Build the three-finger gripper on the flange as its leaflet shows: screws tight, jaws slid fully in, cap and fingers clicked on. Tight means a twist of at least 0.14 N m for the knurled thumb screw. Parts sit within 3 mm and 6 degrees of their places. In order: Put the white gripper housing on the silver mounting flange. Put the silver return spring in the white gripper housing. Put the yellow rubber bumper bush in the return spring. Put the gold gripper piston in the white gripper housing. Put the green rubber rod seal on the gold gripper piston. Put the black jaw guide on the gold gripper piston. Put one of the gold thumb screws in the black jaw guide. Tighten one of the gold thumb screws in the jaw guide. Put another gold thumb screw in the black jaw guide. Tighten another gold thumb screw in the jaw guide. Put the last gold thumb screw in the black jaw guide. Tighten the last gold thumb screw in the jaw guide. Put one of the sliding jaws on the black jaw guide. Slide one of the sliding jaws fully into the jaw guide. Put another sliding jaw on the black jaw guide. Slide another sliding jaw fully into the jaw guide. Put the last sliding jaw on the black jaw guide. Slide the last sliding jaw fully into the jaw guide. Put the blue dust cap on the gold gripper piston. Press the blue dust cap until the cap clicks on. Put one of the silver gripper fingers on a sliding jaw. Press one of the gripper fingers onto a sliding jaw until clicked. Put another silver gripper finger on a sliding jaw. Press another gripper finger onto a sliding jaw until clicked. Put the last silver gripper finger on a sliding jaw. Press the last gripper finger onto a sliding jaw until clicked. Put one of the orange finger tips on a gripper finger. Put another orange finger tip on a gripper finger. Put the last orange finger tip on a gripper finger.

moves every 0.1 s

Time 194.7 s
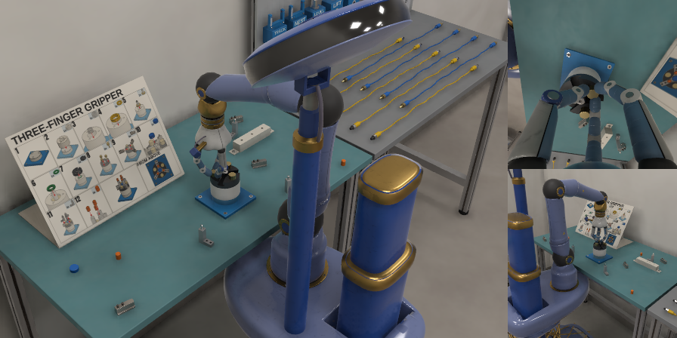C537 R478766597500600501448499585012t500486647i515504646m492511646e538683545

R498499500500516501500
R498499500500510501500t501525484i464491475m521473477
hold
hold
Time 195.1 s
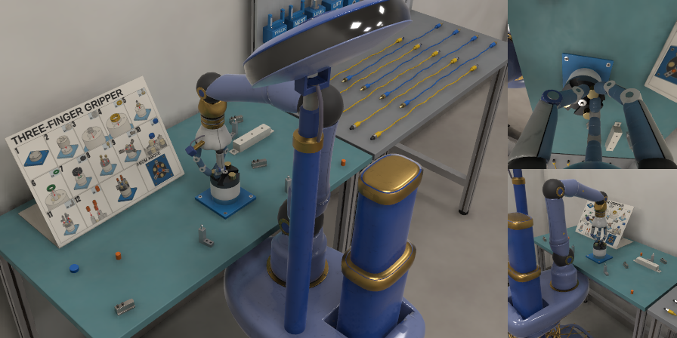C537 R478766597500600501458499591012t500486646i515503646m492510646e538683545

R499499500500508500500t501525484i463493475m520472477
R499499500500513500500
R499499500500510500500t501525485m520471477
Rt501525485i463494475m519470477
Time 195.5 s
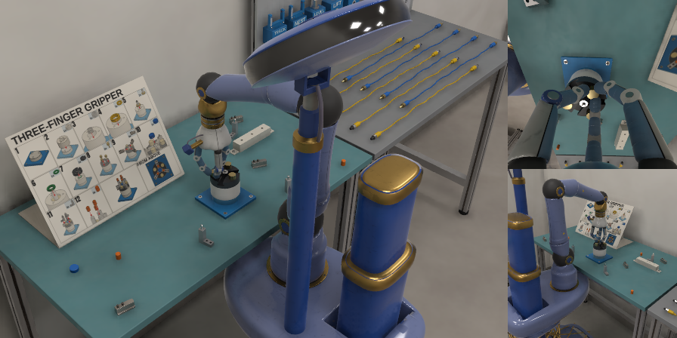C537 R478766597500600501469499595012t500486646i514504646m492510646e537683545

Rt501525485i462494475
Rt502525484i462495475
R498499500501498500500t502525484m519469476
R498499500501480500500t502525484i462495475m519468476
